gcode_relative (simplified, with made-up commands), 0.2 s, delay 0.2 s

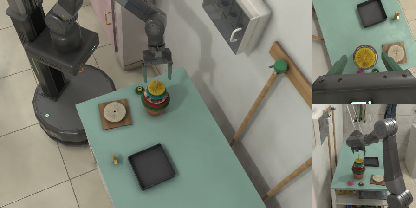R 613 -131 261, 26 -37 -89, -82 -57 0, 90. Base. Camera 887 -887 1454, -17 47 -87, 91 42 5

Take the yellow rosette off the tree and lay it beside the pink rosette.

G91 G1 X0.7 Y0.5 Z-24.5
